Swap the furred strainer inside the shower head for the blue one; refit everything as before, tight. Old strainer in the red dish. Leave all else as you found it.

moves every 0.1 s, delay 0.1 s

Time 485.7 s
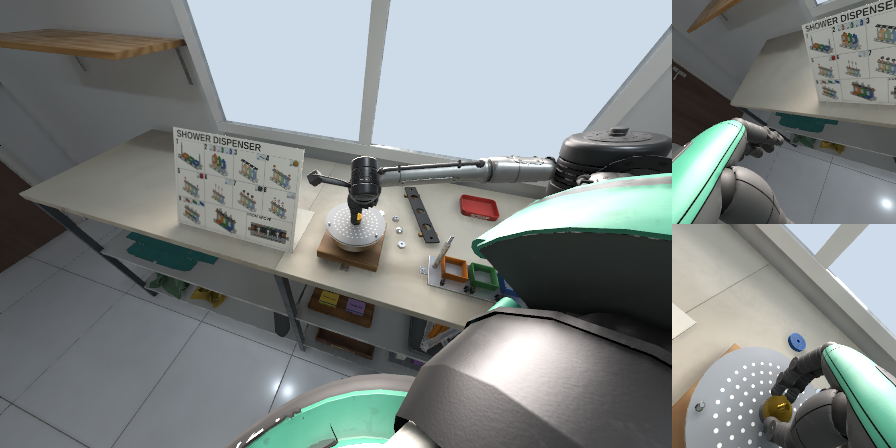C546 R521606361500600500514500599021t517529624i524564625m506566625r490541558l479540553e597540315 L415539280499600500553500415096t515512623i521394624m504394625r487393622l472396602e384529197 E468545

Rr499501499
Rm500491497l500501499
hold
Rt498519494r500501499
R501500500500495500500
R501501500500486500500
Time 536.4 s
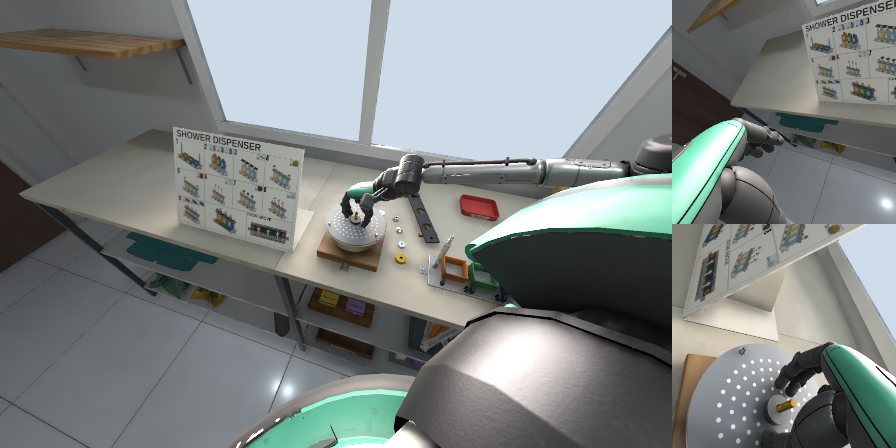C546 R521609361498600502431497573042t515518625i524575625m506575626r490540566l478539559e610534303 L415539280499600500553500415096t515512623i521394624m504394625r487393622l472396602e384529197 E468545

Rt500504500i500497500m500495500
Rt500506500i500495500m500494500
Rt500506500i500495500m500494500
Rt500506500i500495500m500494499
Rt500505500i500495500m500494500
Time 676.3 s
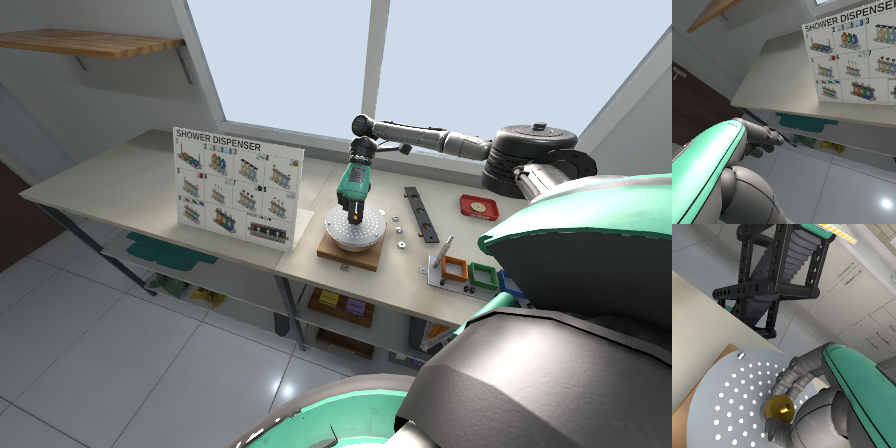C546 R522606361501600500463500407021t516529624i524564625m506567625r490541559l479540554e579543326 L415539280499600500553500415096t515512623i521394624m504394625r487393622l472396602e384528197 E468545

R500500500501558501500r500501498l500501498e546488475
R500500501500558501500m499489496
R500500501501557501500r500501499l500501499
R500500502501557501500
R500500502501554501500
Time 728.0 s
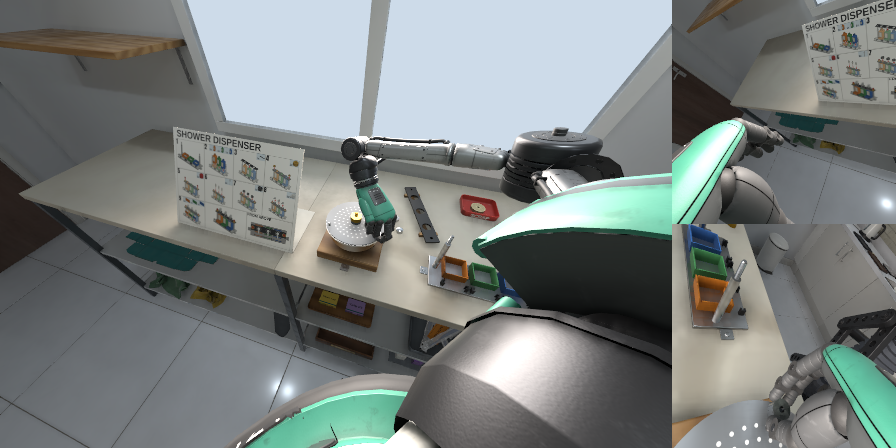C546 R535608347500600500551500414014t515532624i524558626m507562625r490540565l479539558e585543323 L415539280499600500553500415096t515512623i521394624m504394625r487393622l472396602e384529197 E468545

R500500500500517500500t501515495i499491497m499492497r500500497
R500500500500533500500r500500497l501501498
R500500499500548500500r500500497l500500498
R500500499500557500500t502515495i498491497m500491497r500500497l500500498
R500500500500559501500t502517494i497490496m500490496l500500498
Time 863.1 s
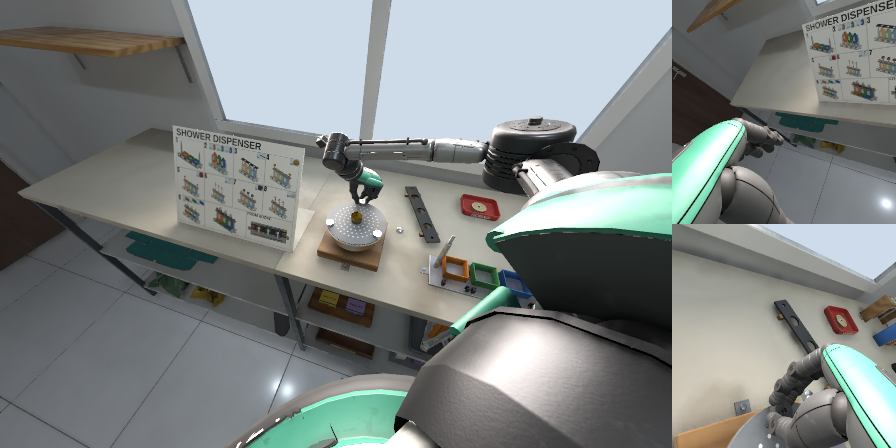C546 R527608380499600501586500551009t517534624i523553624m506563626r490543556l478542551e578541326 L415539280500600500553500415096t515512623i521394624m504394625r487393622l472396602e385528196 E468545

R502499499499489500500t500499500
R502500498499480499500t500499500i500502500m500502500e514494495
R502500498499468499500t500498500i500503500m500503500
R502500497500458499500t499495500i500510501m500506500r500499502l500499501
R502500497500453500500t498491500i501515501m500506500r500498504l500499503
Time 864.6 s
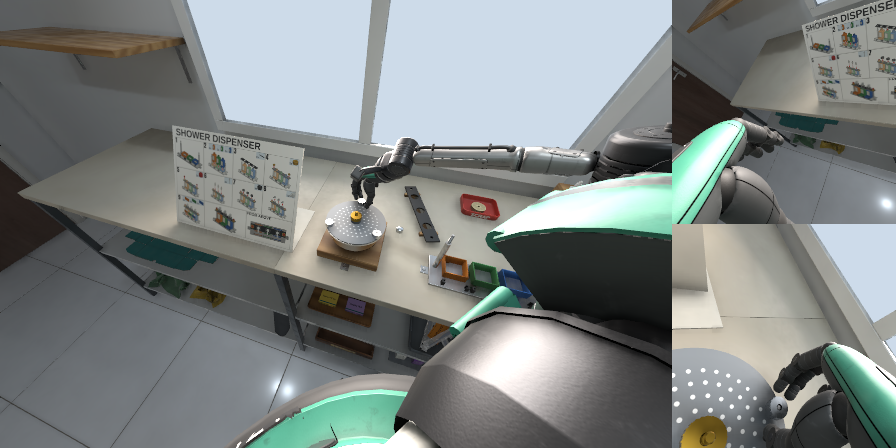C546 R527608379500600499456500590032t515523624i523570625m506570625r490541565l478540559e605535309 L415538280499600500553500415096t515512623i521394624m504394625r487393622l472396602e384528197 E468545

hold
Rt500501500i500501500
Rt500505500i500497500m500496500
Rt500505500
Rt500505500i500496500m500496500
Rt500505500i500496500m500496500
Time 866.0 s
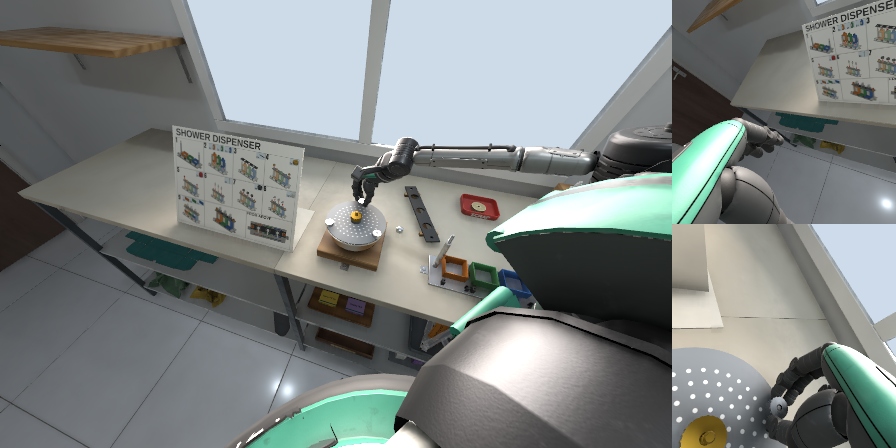C546 R527608379500600499455501589016t515532624i523563625m507563625r490540566l479539559e605535309 L415538280499600500553500415096t515512623i521394624m504394625r487393622l472396602e384528197 E468545

R500500500500508500500t501515495i499494498m500493497r500500497
R500500500500519500500m500493497r500500497l501501498
R499500500500527500500t501515495i499493498r500500497l500500498e491500509
R500500501500530500500r500500497l500500498
R500499501500530500500t504516495i499493498m500492497r500500497l500500498
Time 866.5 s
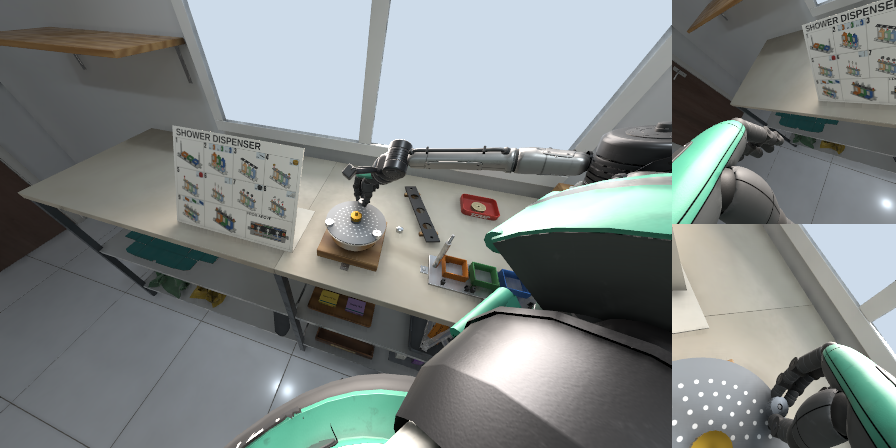C546 R527608379500600499475501597013t513534624i524562625m506562625r490540561l479540555e603536311 L415538280499600500553500415096t515512623i521394624m504394625r487393622l472396602e384528197 E468545

R501500501500530499500t507518494i498493498m500491497l500501498
R501500501500530499500t508520493i498492498m499490496r500501498l500501498
R500500501500531500500t509520493i498491497m499491496l500501498
R499500501500531500500e478501516
R499500502500530500500t511520493m500495498r499501499l500501499
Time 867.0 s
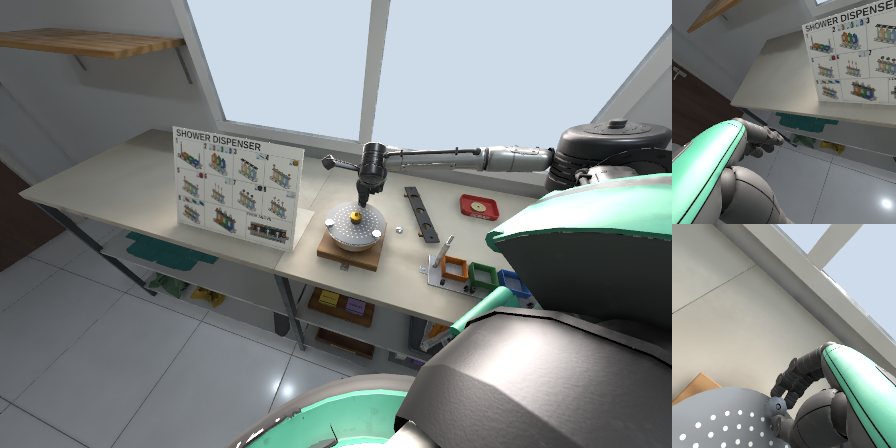C546 R527609379500600500527500596011t510535624i524561625m506559624r490541558l478541552e595538317 L415539280499600500553500415096t515512623i521394624m504394625r487393622l472396602e384528197 E468545

R499500502500523500500
R500499501500512500500t515520493r500501499
hold
Rt517520493i498491497r500502499
hold
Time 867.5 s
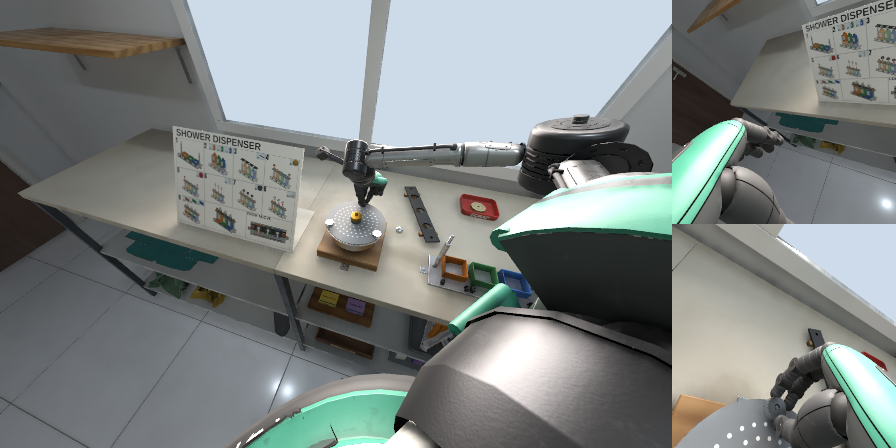C546 R528609379500600500556500583009t509535623i524561625m506557623r490542556l478542551e589538322 L415538280499600500553500415096t515512623i521394624m504394625r487393622l472396602e384528197 E468545

Rt510514496i498493498m500499500r500501500
R498499502t502504499i499498499m500501500r500499500
R499498501t499499500i500501500
Rt500499500m500502500r500499500
R499497501t501498500i500502500m500503500
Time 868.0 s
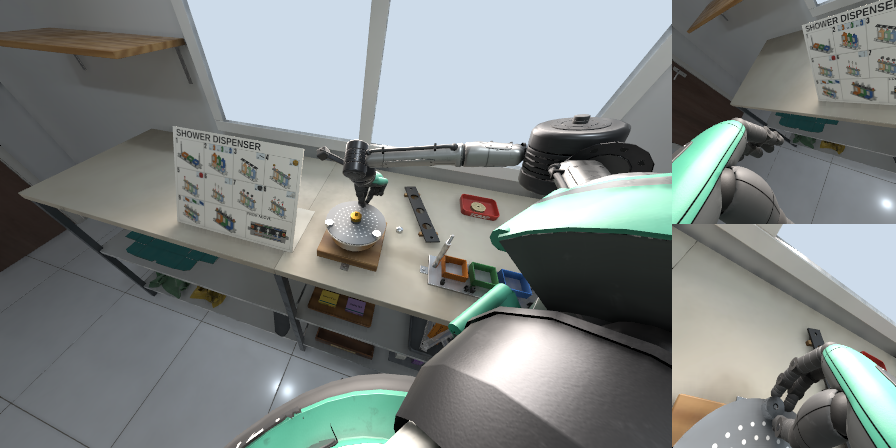C546 R528608379500600500556500583011t509534624i524563625m506557623r490542556l478542551e589538322 L415538280499600500553500415096t515512623i521394624m504394625r487393622l472396602e384528197 E468545

R499491500t501498500i500502500m500503501
R502485499500498500500t503493500i500506500m500507501r500499502l500499501
R511481497500492500500t505490500i500508500m500510501r500499504l500499504
R523482495499485500500i500506500m501509501l500499503
R533487493499481500500t503496500i500502500m501506501r500499506l501499505
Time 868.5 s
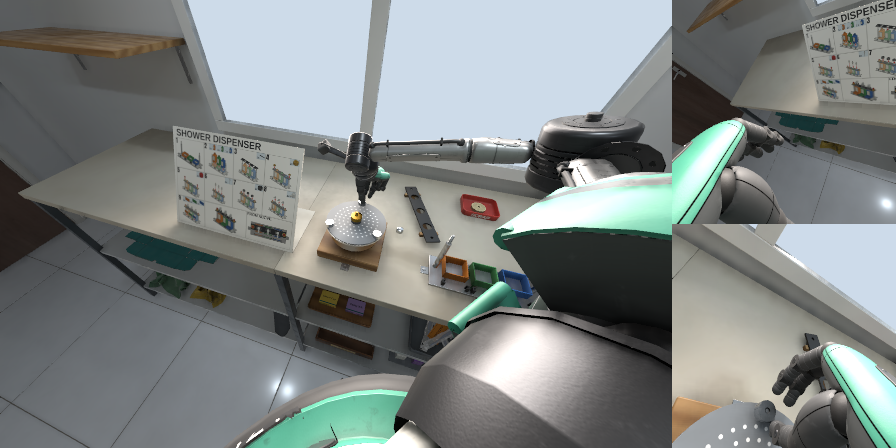C546 R530603379500600500552500585025t511527624i524569625m506565624r490541558l478541553e592537320 L415539280499600500553500415096t515512623i521394624m504394625r487393622l472396602e385528196 E468545

R539493491500480500500t502499501
R540499490500480500500m500502501r500500504l501499504
R538505491500480500500r500500502l500500502
R533517492500480500500r500500502l500500502
R528527494500480500500
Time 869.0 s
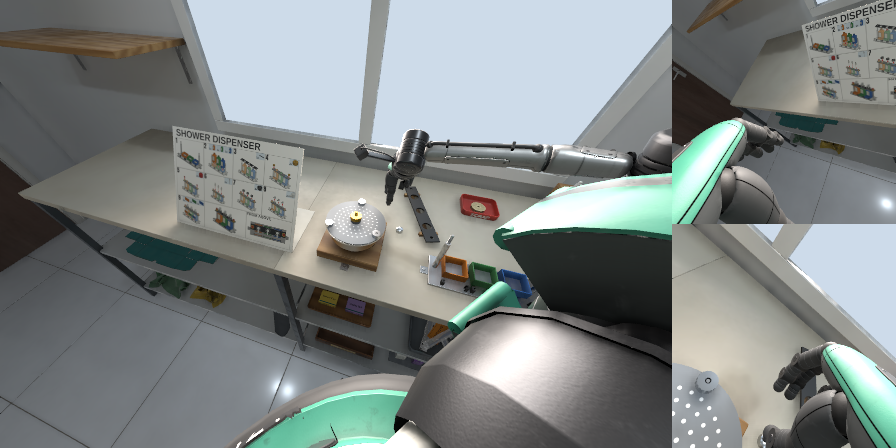C546 R547600375500600500520500598034t515522625i524571625m506571625r490540565l479539559e611533302 L415538280499600500553500415096t515512623i521394624m504394625r487393622l472396602e384528197 E468545

R522534495500480500500
R517537496500480500500
R513537497500480500500
R510533498500482501500
R506520499500489501500
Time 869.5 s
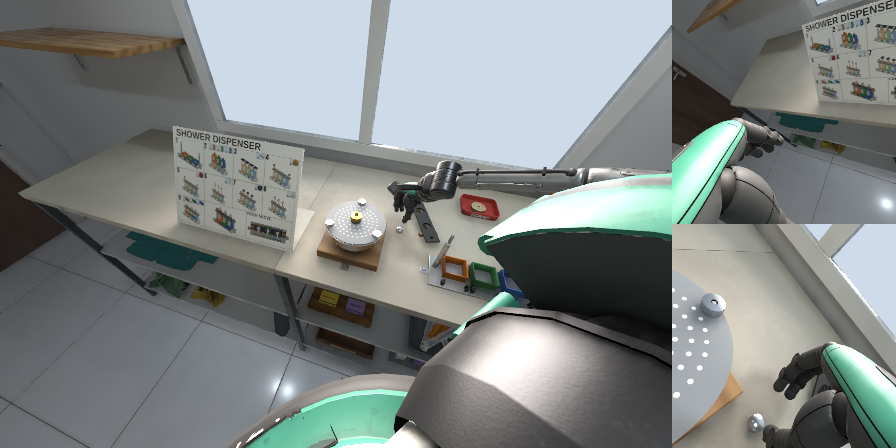C546 R558617372501600500485500599034t515522625i524571625m506571626r490540566l479539560e616532293 L415538280499600500553500415096t515512623i521394624m504394625r487393622l472396602e384528197 E468545

R502507499
hold
hold
hold
hold
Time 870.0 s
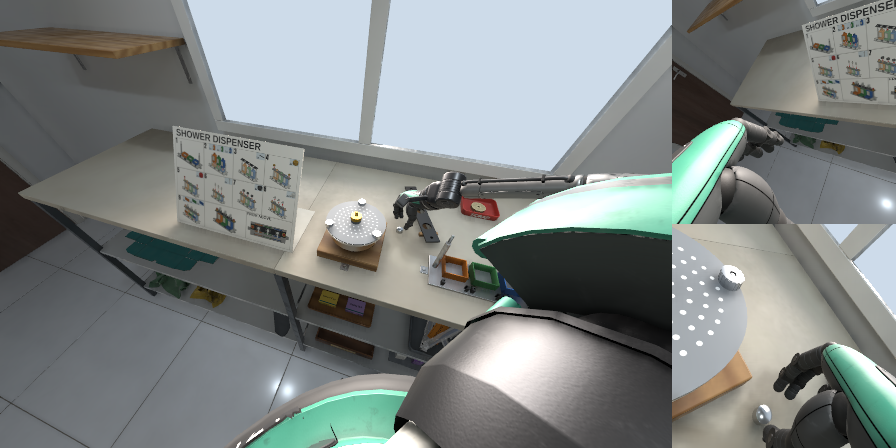C546 R560622372500600500475500597034t515522625i524571625m506571626r490540566l479539560e616532294 L415538280499600500553500415096t515512623i521394624m504394625r487393622l472396602e384528197 E468545

R500512501
R500523502
R501527501
R500520500
R500512499
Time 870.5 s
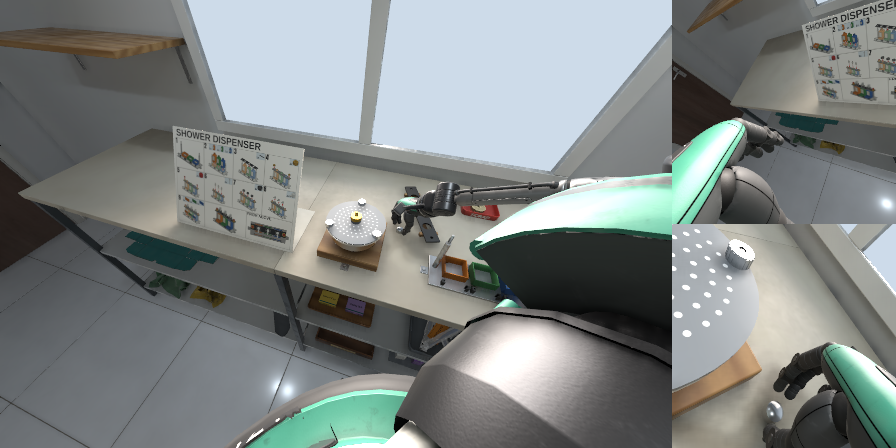C546 R560630372500600500476500597034t515522625i524571625m506571626r490540566l479539560e614533297 L415538280499600500553500415096t515512623i521394624m504394625r487393622l472396602e384528196 E468545

hold
hold
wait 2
Rt500506500i500496501m500495500
hold
Rt500506500i500495500m500494500
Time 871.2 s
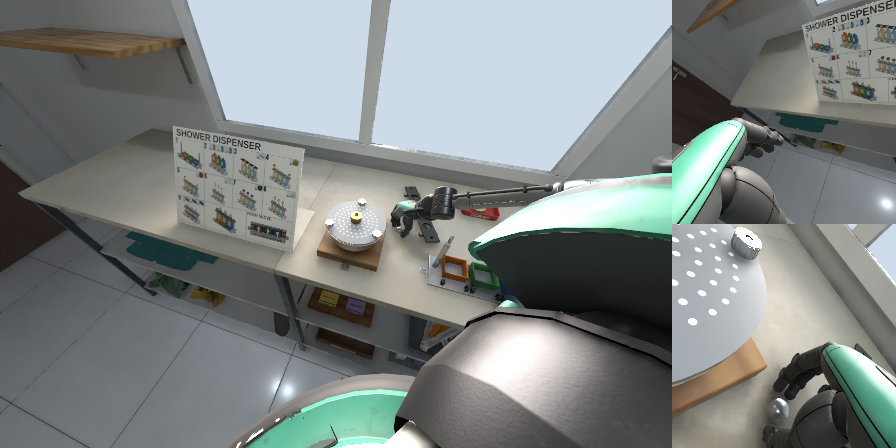C546 R560632372500600500476500597032t515523625i524570625m506570626r490540566l479539560e613534298 L415538280499600500553500415096t515512623i521394624m504394625r487393622l472396602e384528197 E468545

Rt500506500i500493500m500494500
Rt500506500i500494500m500494500
Rt500507500i500494500m500494500
Rt500503499i500493499m500499499
Ri500493499m500500499
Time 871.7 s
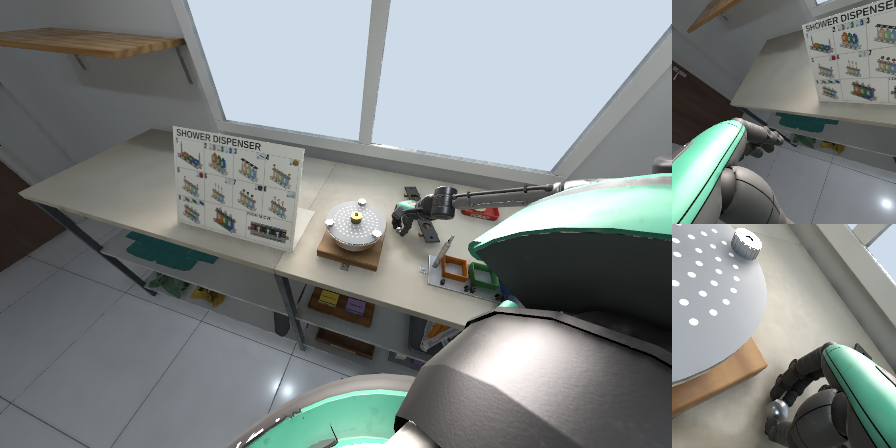C546 R560632372500600500476500597017t515529626i524561626m506562626r490540566l479539560e613534298 L415538280499600500553500415096t515512623i521394624m504394625r487393622l472396602e384528197 E468545

Rt501509498i499497499m500496499
Rt502518495i498496498m500492497r500501498l500500498
Rt503525492i498493497m499490496r500500497
Rt503525491i498490496m499489495l501500497
Rt502523492r500500497
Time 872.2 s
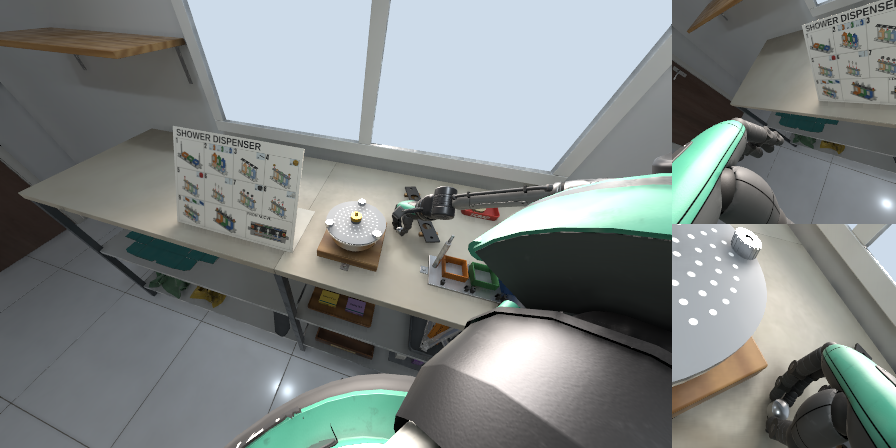C546 R560632372500600500476500597014t515531625i524559626m506561625r490541564l479539558e613534298 L415538280499600500553500415096t515512623i521394624m504394625r487393622l472396602e384528197 E468545

Rr500500497l501501498
Rr500500497l500500498
hold
Rr500500497l500500498
R500499501
R500495501r499501497l500501498
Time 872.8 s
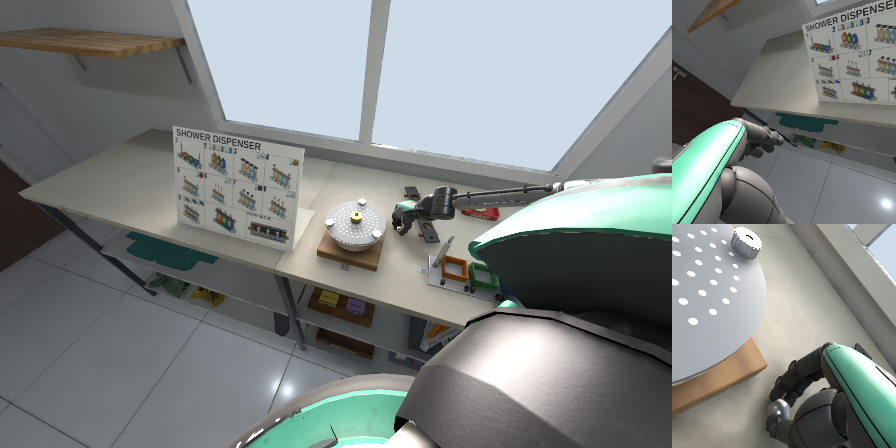C546 R560632372500600500476500597013t515532625i524559625m506561625r491540560l479540554e613534298 L415538280499600500553500415096t515512623i521394624m504394625r487393622l472396602e384528197 E468545

R500486501500499500500t501519494i499492497m500490496l500501498
R498469500500497500500t501516496i499493498m500491497
R494454499500495500500t501516495m500491496r500501499l500501499e512493481
R488446497500493500500r500502499l500501499e511494480
R483447495500493500500t501519494i498492497m499490495e508496484
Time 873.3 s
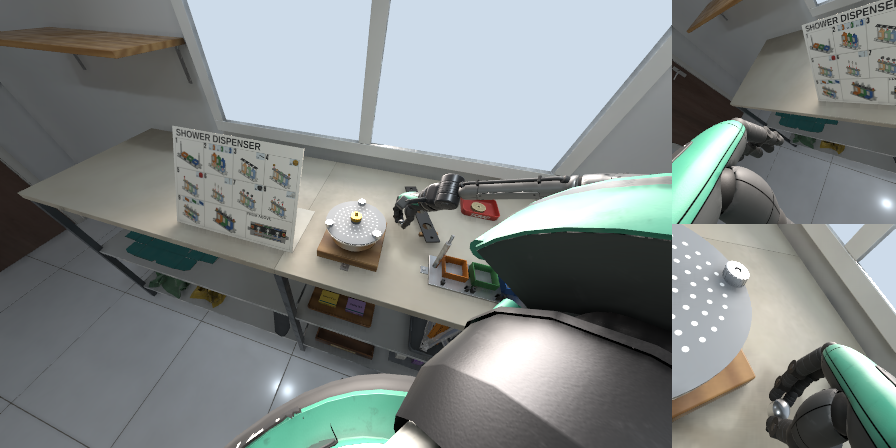C546 R559621372500600500472500596014t515532625i524559625m506561626r490541557l478541552e616532293 L415538280499600500553500415096t515512623i521394624m504394625r487393622l472396602e384528196 E468545

R476450493500493500500t501521493i498491497m499489495
R470457491500493500500t502523492i498490496m499488495
R461466489500493500500
R454476487500493500500
R449487485499493500500t501519494i498493498m500490496
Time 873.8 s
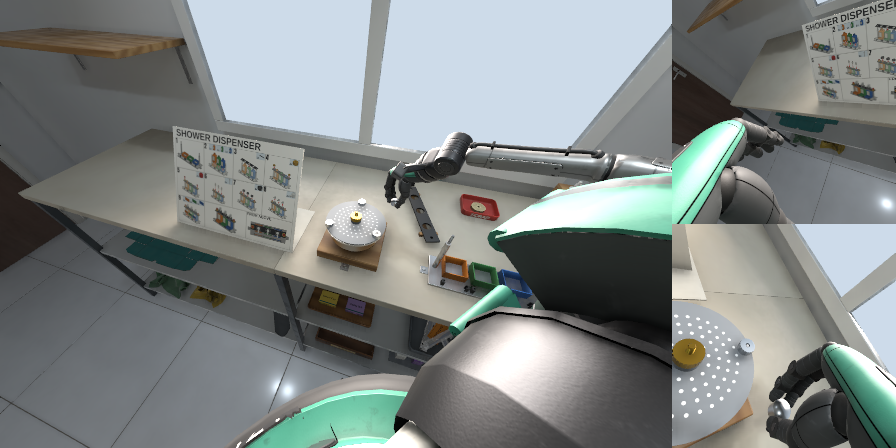C546 R546598368500600500460500592013t515532625i524558625m506560625r490543556l478542551e618530290 L415539280499600500553500415096t515512623i521394624m504394625r487393622l472396602e384528197 E468545

R449495485499493500500t501517495i499494498m500491496
R457507487500493500500
R467515490500493501500t501516495
R482513494500495501500t501518495
R494505498
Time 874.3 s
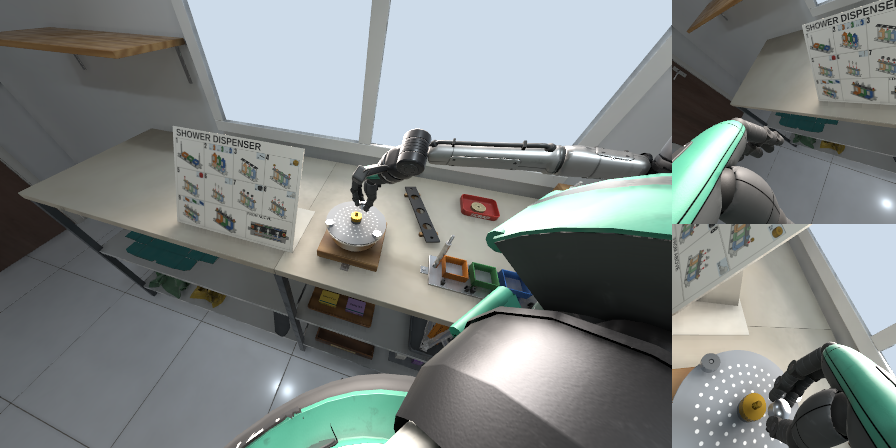C546 R524597361500600500449500586013t515532625i524558625m506561626r490543556l478542551e611533302 L415539280499600500553500415096t515512623i521394624m504394625r487393622l472396602e385528196 E468545

hold
hold
hold
R498500499
R496500499
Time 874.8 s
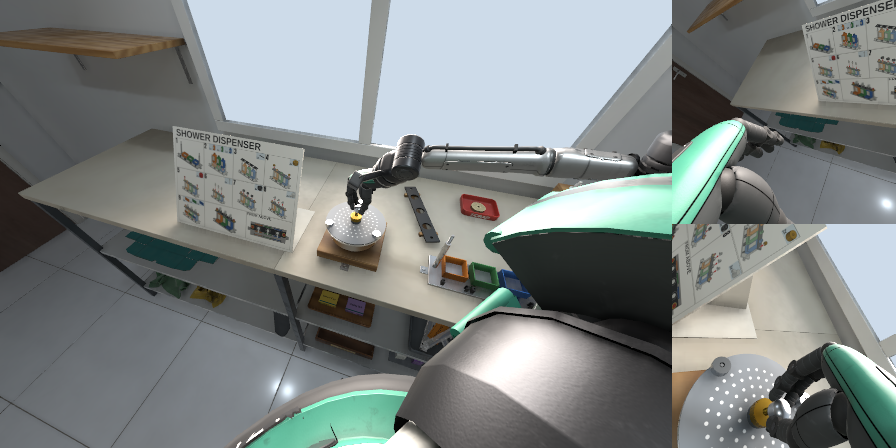C546 R522599361500600500448500585013t515532625i524558625m506561626r490543556l478542551e610533303 L415538280499600500553500415096t515512623i521394624m504394625r487393622l472396602e384528197 E468545

hold
R499500500
hold
hold
R500502499
R500504499
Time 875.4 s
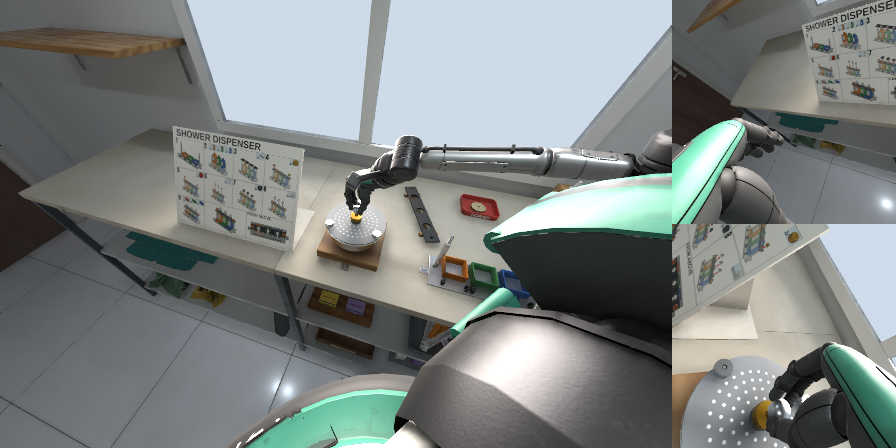C546 R521599361500600500448500585013t515532625i524558625m506561626r490543556l478542551e610533303 L415539280499600500553500415096t515512623i521394624m504394625r487393622l472396602e384528197 E468545

R500506499
R500507500
R500505500
Rt501517494m500489495
hold
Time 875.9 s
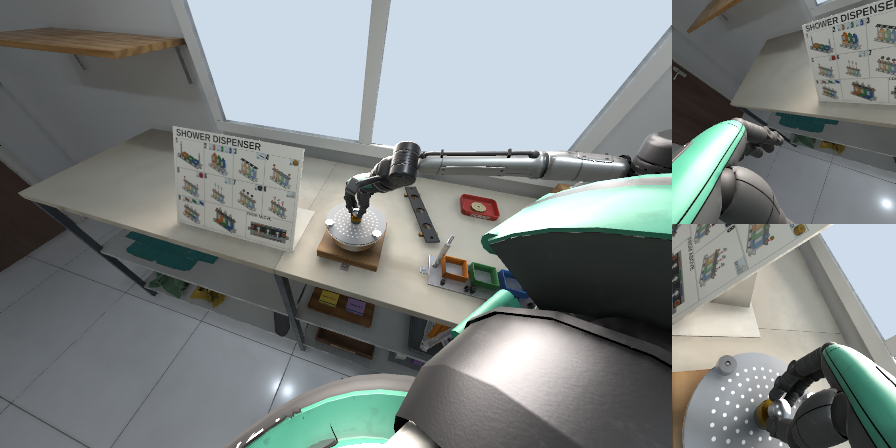C546 R521602361500600500448500585013t515532625i524558625m506561626r490543556l478542551e609534304 L415539280499600500553500415096t515512623i521394624m504394625r487393622l472396602e384528196 E468545

R500500499
hold
Rt500509498i499497499m500495498
Rt500500501i500499500m500499500
Rt500499500i500501500m500501500
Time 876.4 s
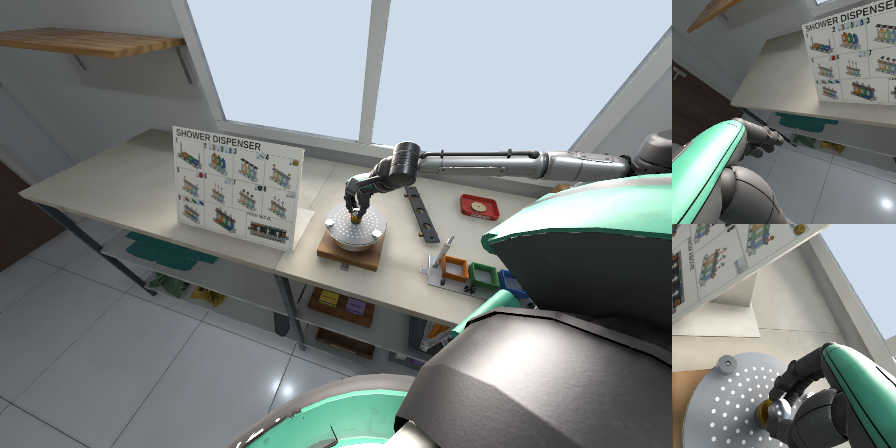C546 R521602361500600500448500585014t514531625i524559625m506562626r490543556l478542551e609534304 L415539280499600500553500415096t515512623i521394624m504394625r487393622l472396602e384528196 E468545

Rt500499500i500502500m500501500
Rt501498499i500502499m500502499
Rt501497500i500503500m500502500
Rt501494499i500508500m500507499r500500503l501498502
Rt500496499r500499504l501498503
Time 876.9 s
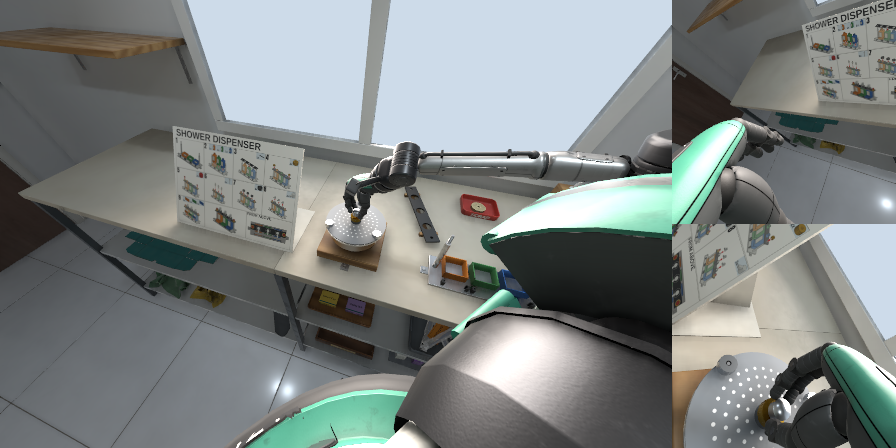C546 R521602360500600500448500585021t515528625i525562625m506565626r490543556l478542551e609534304 L415539280499600500553500415096t515512623i521394624m504394625r487393622l472396602e384528197 E468545

Ri499504500m500503500r500498507l500498506
Ri499501500m500499500
Rt500501500r500500503l501499503
R500499501r500500502l501500502
R500494501r500500502
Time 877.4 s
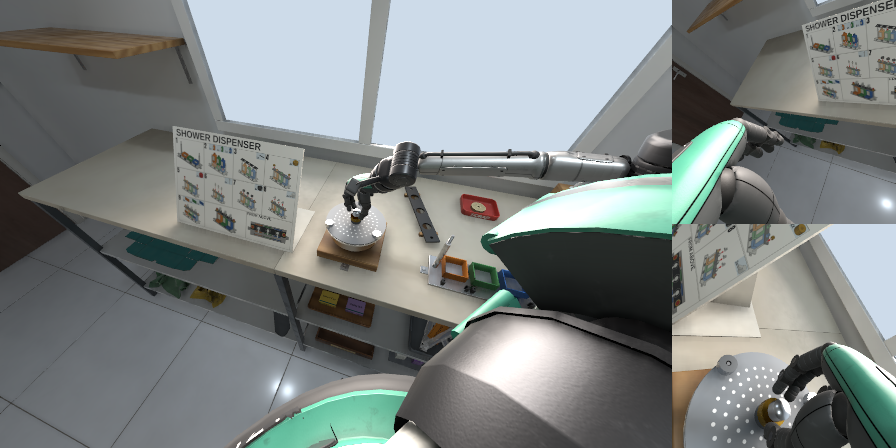C546 R521602360500600500448500585029t515525624i524568625m506569625r490541563l479539558e609534304 L415539280499600500553500415096t515512623i521394624m504394625r487393622l472396602e384528196 E468545

R500486500l500500502
R500485500r500500502
R500490500
R500497500500500499500
hold
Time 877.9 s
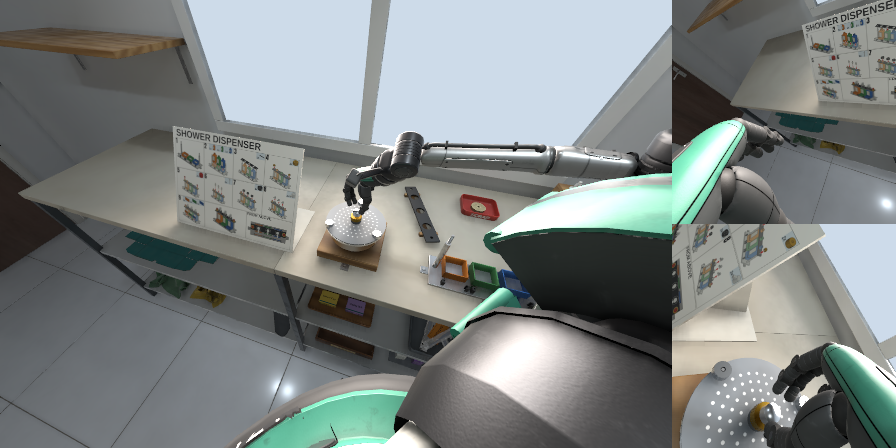C546 R521597361500600500448500585028t515525624i524568625m506568625r490541566l479539560e610533303 L415539280499600500553500415096t515512623i521394624m504394625r487393622l472396602e384528197 E468545

hold
R502501500t500502500i500497500m500498500
R503502500t500504500i500495500m500495500
R503502499
Rt500503500i500495500m500495500
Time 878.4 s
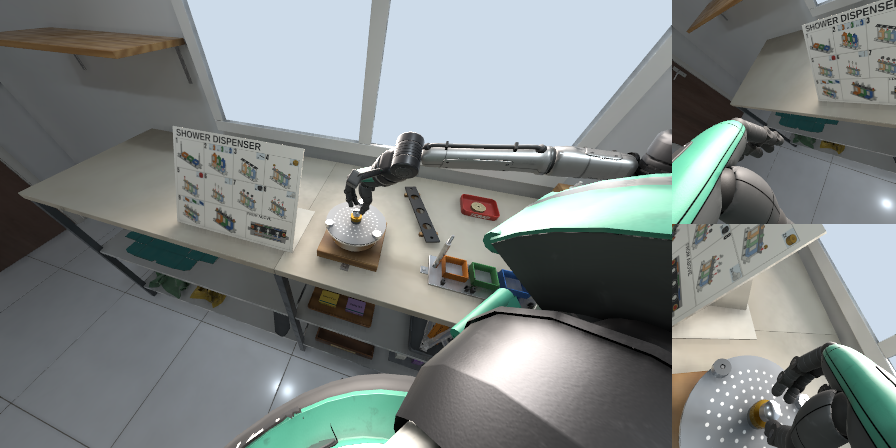C546 R522598361500600500448500585022t515528624i524564625m506565625r490541566l479539560e610533303 L415539280499600500553500415096t515512623i521394624m504394625r487393622l472396602e384528197 E468545

Rt500503500i500495500m500495500
Rt500503500i500495500m500495500
Rt500503500i500495500m500495500
R500500500t500503500i500495500m500495500
R500502500t500504500i500495500m500495500
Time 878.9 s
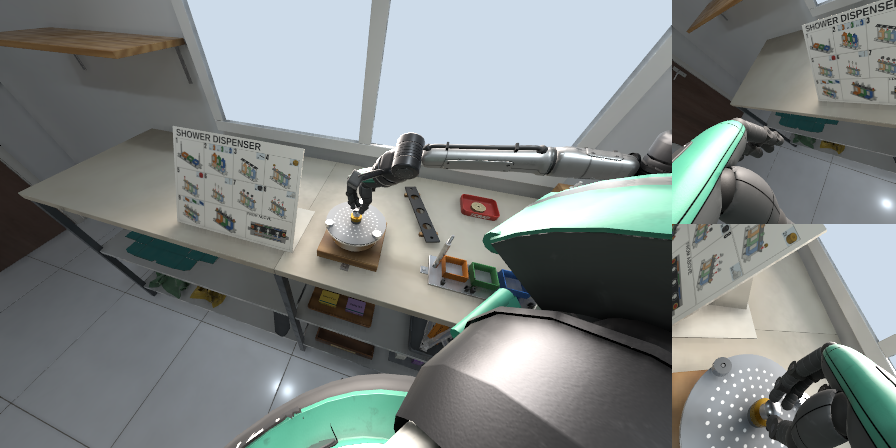C546 R522598360500600500448500585010t515532624i524557626m506558625r490541566l479539560e610533303 L415539280499600500553500415096t515512623i521394624m504394625r487393622l472396602e384528196 E468545

R500504500t500504500i500494500m500495500
R500506500t500504500m500495500
R500507500t500504500
R501509499t500504500
R501512498499500500500t500504500
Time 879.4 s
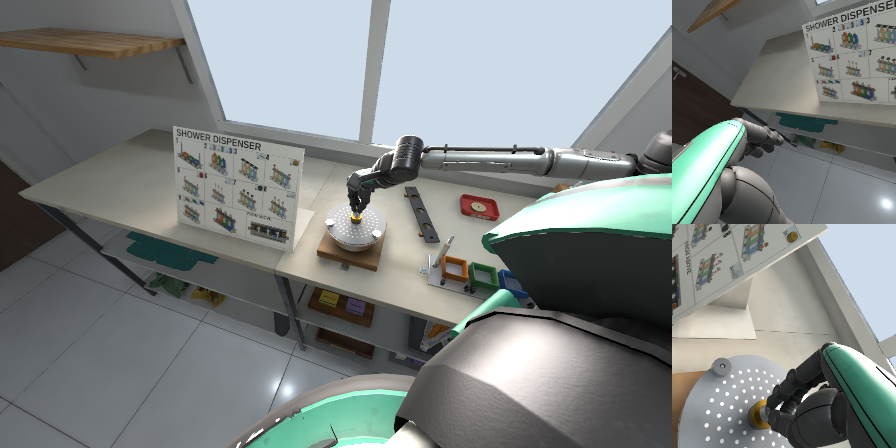C546 R522599361500600501448499585000t515538624i524550626m506549624r490541566l479539560e610533303 L415539280499600500553500415096t515512623i521394624m504394625r487393622l472396602e384528197 E468545

R502514498t500505500
R502516498t500506498i499498499m500500501r500500499
R502516498t500508497i499496498m500499500r500500498l500500498
Ri499494498m500498500r500500497
R502511497
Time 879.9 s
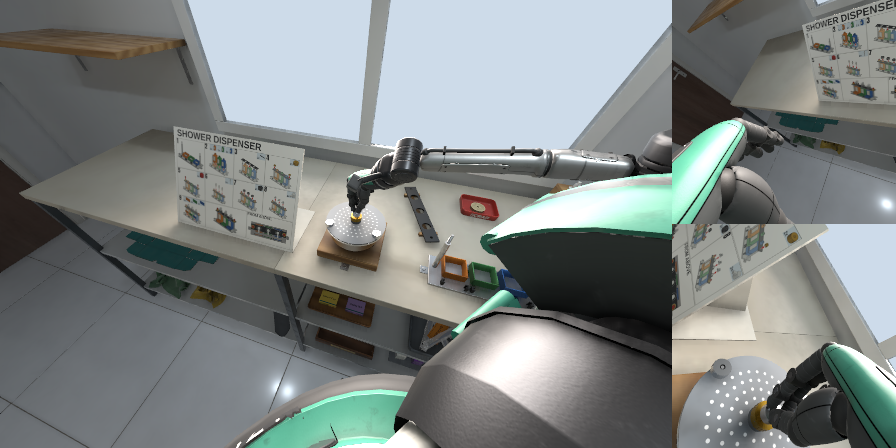C546 R521599362499600502448498585000t515539624i524550625m506548623r490541565l478539559e610533304 L415539281499600500553500415096t515512623i521394624m504394625r487393622l472396602e384528197 E468545

R503506497r500500498l501501498
R502501498
R502497498t501507498i498497499
R502496498t501508497r500500499
R501497499t501509497i498497498m500497498l500500499
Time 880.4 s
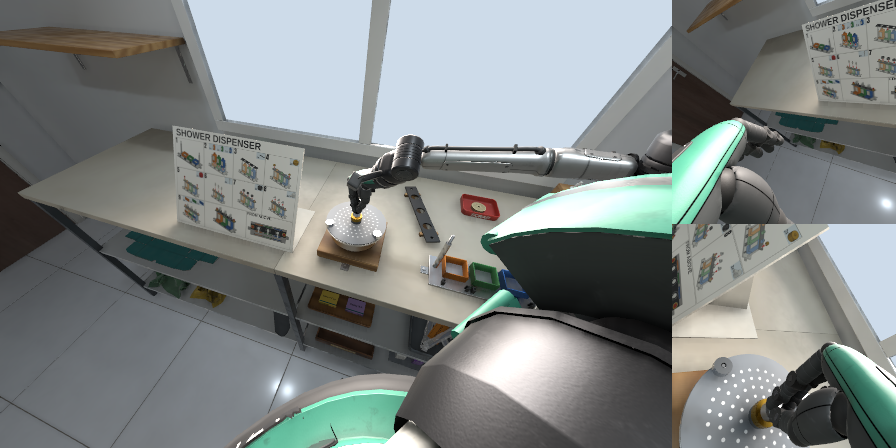C546 R522599360500600500448500585000t515541624i524549625m506549624r490541563l479540556e610533303 L415539280499600500553500415096t515512623i521394624m504394625r487393622l472396602e384528196 E468545

Rt501510497i499496498m500496498r500500499
Rt501511496i499495498r500501499
Rt501512496i499494498m499496498r500501499l500500499
Rt501513495m499495497r500501499
Ri498494497
R499500500t501505497i499500499m500501499r500499500l500500501
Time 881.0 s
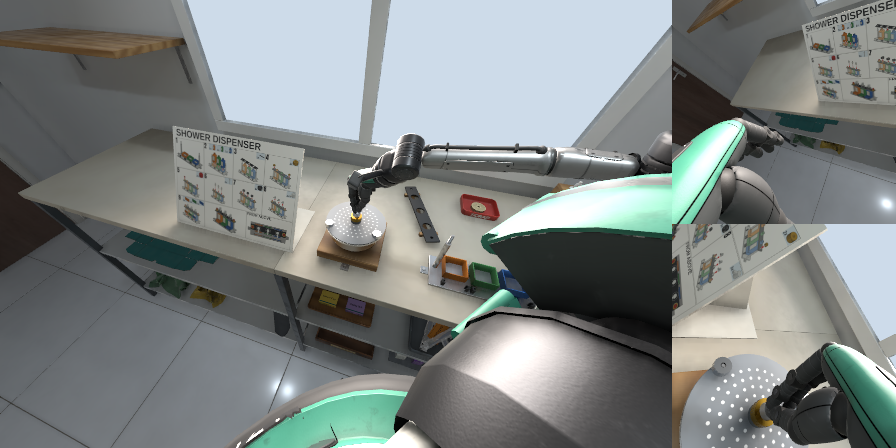C546 R522598360500600500448500585000t515543624i524549625m506549624r490542561l479540555e610533303 L415538280499600500553500415096t515512623i521394624m504394625r487393622l472396602e384528196 E468545

R498500501t500492500i501511501m501512501r500499503l500500502
Rt500484501i501519501m501518501r500498504
R499500500t499483501i500514500m500516501l500500502
Rt500489501i499509500m500509501r500500502l500500502
Rr500500502
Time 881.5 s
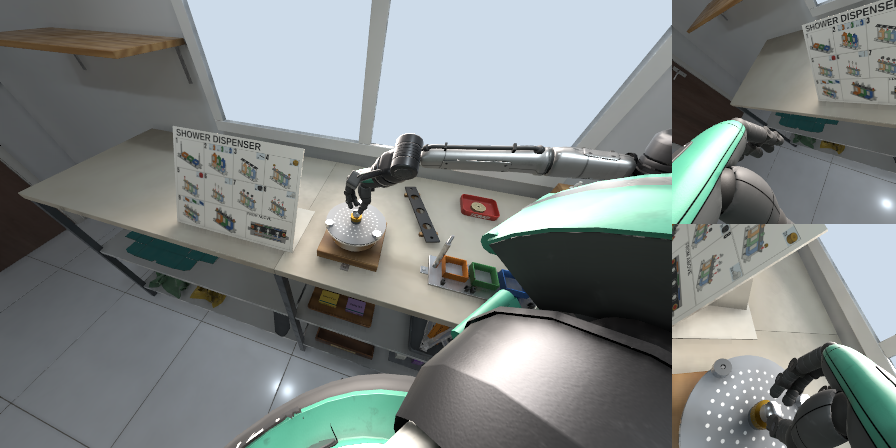C546 R521598361500600500448500585021t515530624i525565626m507565625r490540564l478540557e610533303 L415539280499600500553500415096t515512623i521394624m504394625r487393622l472396602e384528196 E468545

hold
R500500500l501500501
R500504500l501499501
R500508500
R500510500
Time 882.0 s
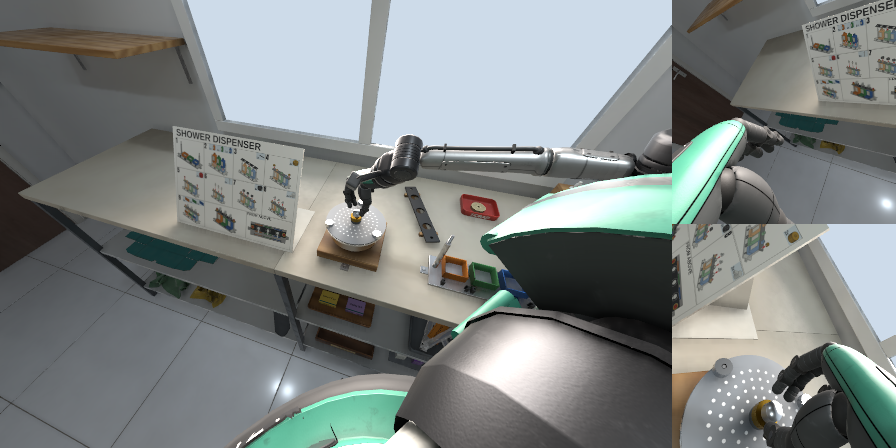C546 R521599361500600500448500585028t515525624i524568626m506568626r490540566l479539559e610533303 L415538280499600500553500415096t515512623i521394624m504394625r487393622l472396602e384528197 E468545

R500509500
hold
R500502499
hold
hold
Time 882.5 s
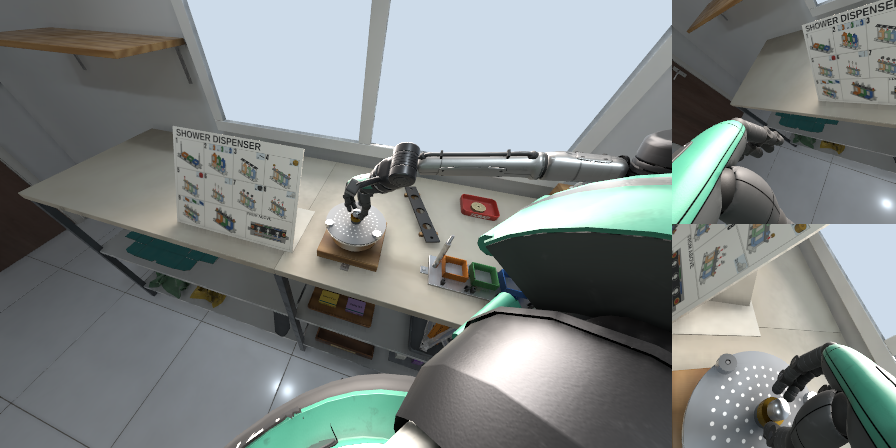C546 R521602361500600500448500585028t515525624i524568626m506568626r490540566l479539559e609534304 L415538280499600500553500415096t515512623i521394624m504394625r487393622l472396602e384528196 E468545

hold
Rt500505500i500493500m500494500
hold
Rt500505500i500493500m500494500
Rt500504500i500493499m500499499
Rt500504500i500493499m500500499
Rt500502499i499497499m500497499
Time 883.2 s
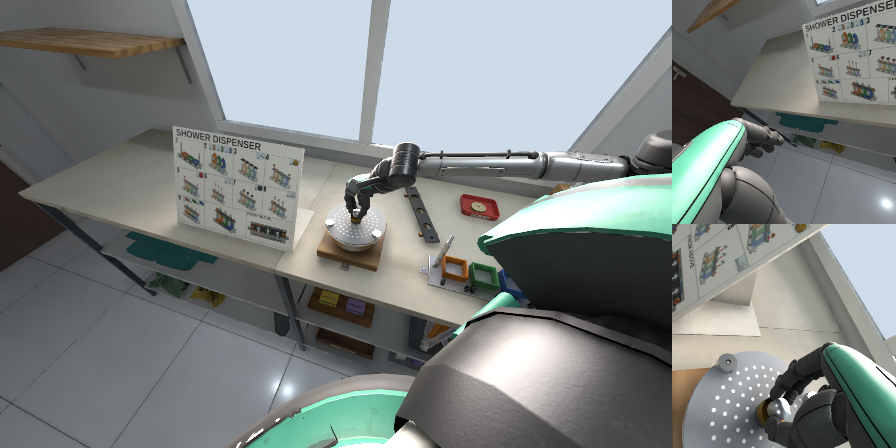C546 R521602361500600500448500585017t515530625i524560626m507564626r490540566l479539559e609534304 L415539280499600500553500415096t515512623i521394624m504394625r487393622l472396602e384528196 E468545

Rr500501498l500500499
hold
Rl500501498
Rr500500499
hold
hold
R501499500
hold
R501498500
hold
R500497500
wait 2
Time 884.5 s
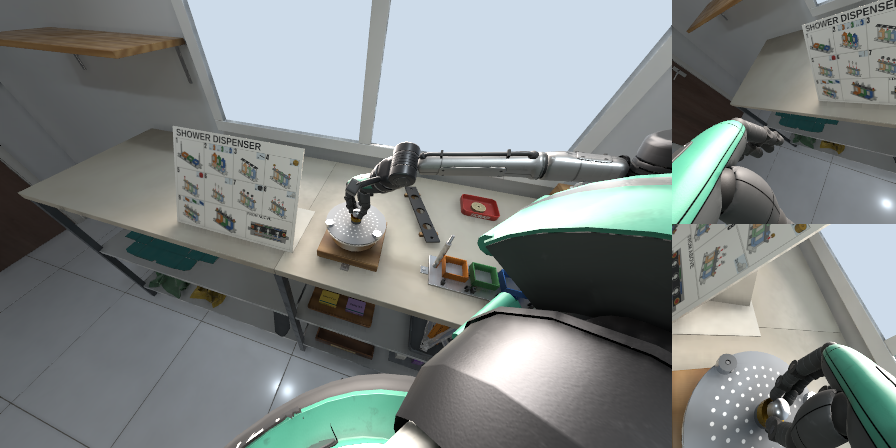C546 R521602361500600500448500585017t515530624i524560626m507563626r491540564l479540557e609534304 L415539280499600500553500415096t515512623i521394624m504394625r487393622l472396602e384528196 E468545

hold
Rt500501500i500499500m500499500
Rt500501500i500499500m500501500
R501499499t500499500i500501500
Rt500498500i500502500m500502500
Rt500497500i500503500m500502500
Rt500497500i500503500m500503500
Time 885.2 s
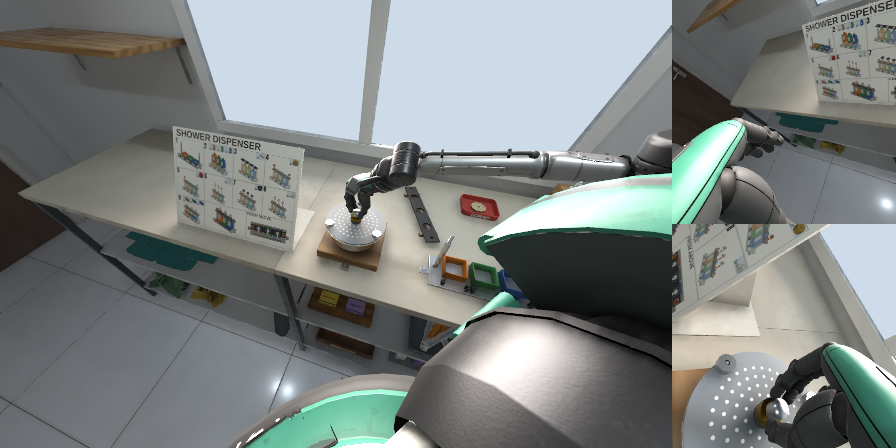C546 R521602361500600500448500585021t515528624i524562626m507565626r491540564l479540557e609534304 L415539280499600500553500415096t515512623i521394624m504394625r487393622l472396602e384528197 E468545

Rt500492500i500511499m500508499r500500501l500500501
Rt500487500i500515499m500512499
Rt500483500i500517499m500515499r500500502l500500501
Rt500488500i500512500m500512500l500500501
Rt500494500
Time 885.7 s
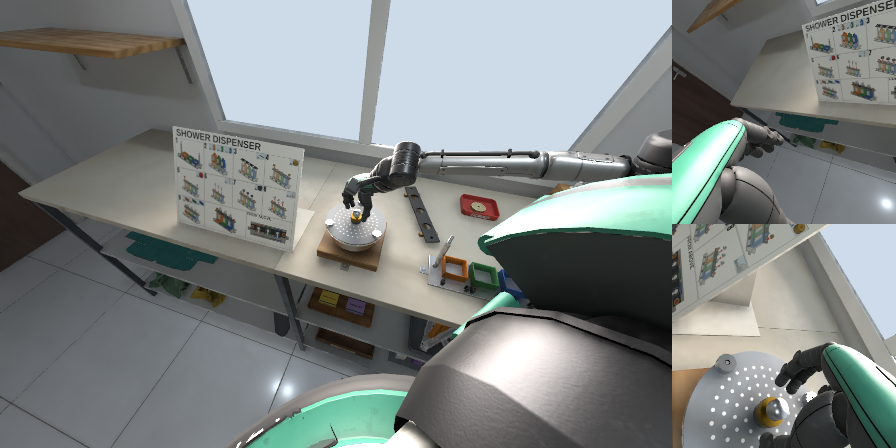C546 R521602361500600500448500585053t515512625i524580625m507580625r491540565l479540558e609534304 L415539280499600500553500415096t515512623i521394624m504394625r487393622l472396602e384528197 E468545

Rl500499501
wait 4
R500491500
R500476499
R501462496
R502453491
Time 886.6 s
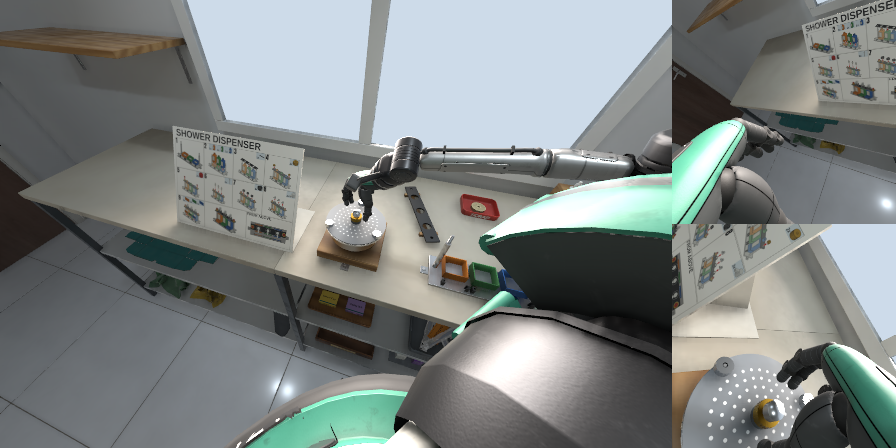C546 R521598360500600500448500585061t515509624i524584626m507585625r491540566l478539560e610533303 L415539280499600500553500415096t515512623i521394624m504394625r487393622l472396602e384528196 E468545

R504449486
R505447482
R506446479e508497488
R506445479e506499491
R505457483e505500494
